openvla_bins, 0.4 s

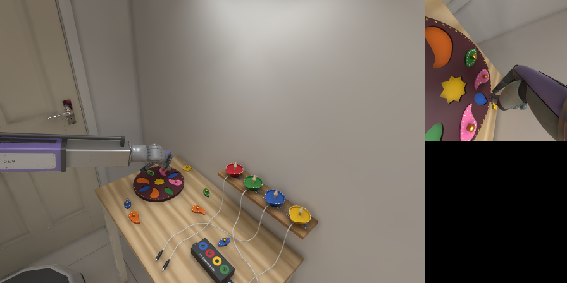R -221 135 1197, 40 66 64, -38 -51 77, 0, tips 17 45 122, 16 62 122, 6 36 81, -8 30 71, -17 31 64. Base. Camera 825, 8 -85 -53

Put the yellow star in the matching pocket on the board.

159 116 159 134 113 108 54 128 105 129 128 139 128 128 129 132 128 129 132 127 129 132 128 128 128
